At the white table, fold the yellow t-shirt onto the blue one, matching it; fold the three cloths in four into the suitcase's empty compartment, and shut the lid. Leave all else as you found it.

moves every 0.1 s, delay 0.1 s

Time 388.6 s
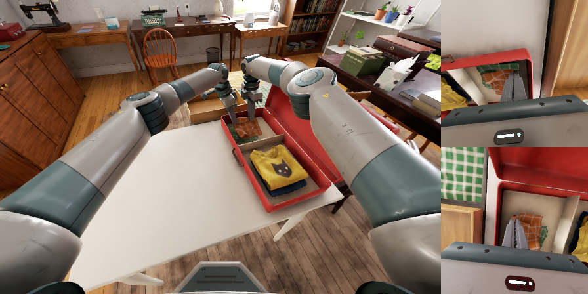C548 R541636421512599498530494405003e557554341 L520637414532595504470506595002e452567339 E500548

hold
R500499496
hold
hold
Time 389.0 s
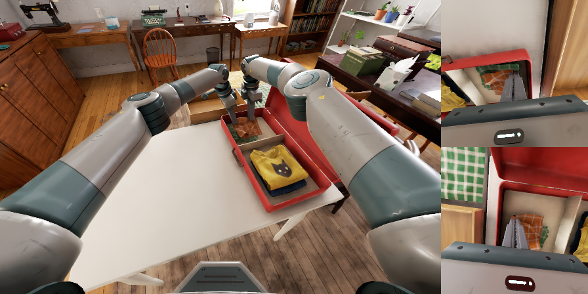C548 R541637421512599498530495405003e556555341 L520637414531595505470505595002e452567339 E500548

hold
hold
hold
R500498495 L500498497
hold
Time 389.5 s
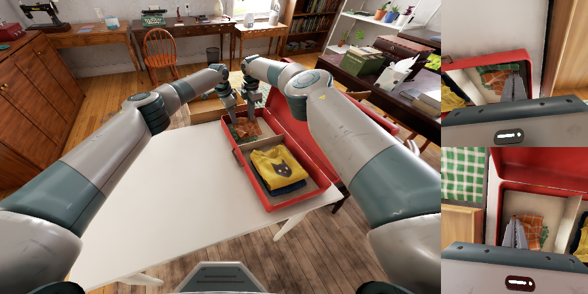C548 R541637421512599498530495405003e557554341 L520637414531595505470505595002e452567339 E500548

hold
hold
L499499498
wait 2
R501502495 L500502496
